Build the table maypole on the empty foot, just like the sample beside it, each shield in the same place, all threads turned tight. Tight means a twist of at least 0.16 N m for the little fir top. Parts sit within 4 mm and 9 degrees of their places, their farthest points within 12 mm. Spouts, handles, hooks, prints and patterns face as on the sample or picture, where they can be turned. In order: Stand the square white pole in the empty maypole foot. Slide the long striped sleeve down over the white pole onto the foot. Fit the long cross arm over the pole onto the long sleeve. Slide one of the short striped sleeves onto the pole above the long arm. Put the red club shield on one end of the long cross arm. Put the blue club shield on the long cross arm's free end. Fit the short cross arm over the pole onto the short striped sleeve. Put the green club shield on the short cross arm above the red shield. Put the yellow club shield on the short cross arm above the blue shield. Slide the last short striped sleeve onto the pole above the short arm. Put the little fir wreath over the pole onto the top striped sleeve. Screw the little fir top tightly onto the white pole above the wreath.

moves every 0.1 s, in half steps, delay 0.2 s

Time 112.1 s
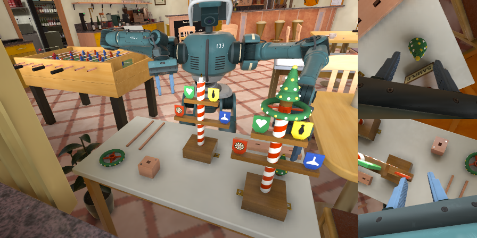C530 R480578427507588452401502488040e416532498 L584614380500600500533500406065e627541440

R418576472514534500500
R417576470512534500500
R419576470512534500500
R419576470514534498500e504522483
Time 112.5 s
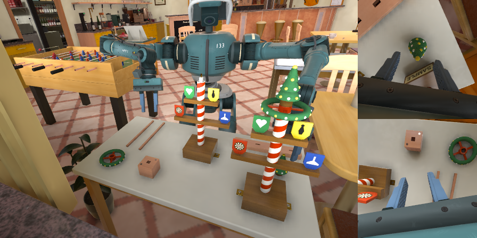C530 R463594421497592462401502512040e414538498 L584615380500600500533500406065e627541440

R420576472514534496500e506522481
R418572474512534496500e506526481
R415570479511534494500e504530483
R413568483511532494500e506532481
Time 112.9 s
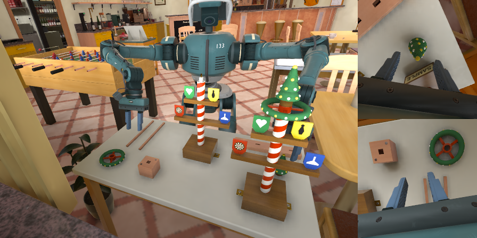C530 R445610415491596473407502536040e415543494 L584615380500600500533500406065e627541440

R416566487509530495500e506532483
R426562489507526495500e508528483
R449552493506518497500
R473536495502510498500
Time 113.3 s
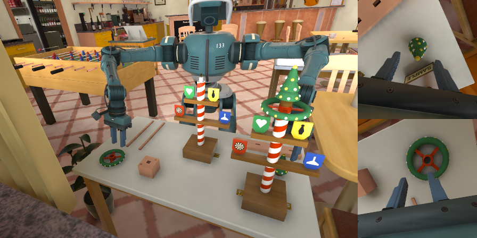C530 R427624411490598483418502557040e416550490 L584615380500600500533500406065e627541440

R492520499
R498506500
hold
hold
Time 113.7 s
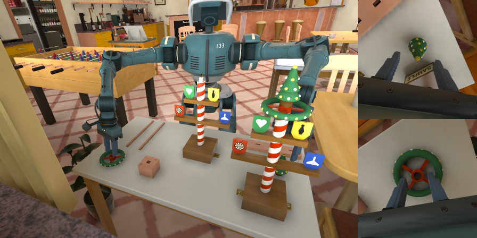C530 R422631411491598485422502562040e417553489 L584614380500600500533500406065e627541440

hold
R500510498
R500522498
R498530498
R498526498
